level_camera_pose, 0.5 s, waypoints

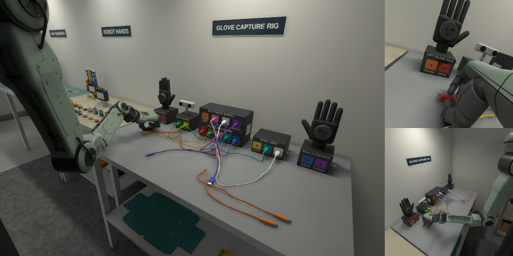R -229 457 1037, 7 90 42, 80 -30 51, 1, tips 21 39 131, 25 68 128, 8 52 89, -13 48 80. Base. Camera 467, 0 40 92, 100 -1 0
R443614509507590542580470551001t500500500i500500500m500500500r500500500 B500500500

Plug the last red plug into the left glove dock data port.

R443616509507591541580470552000t501506496i500498500m500500495r500500495
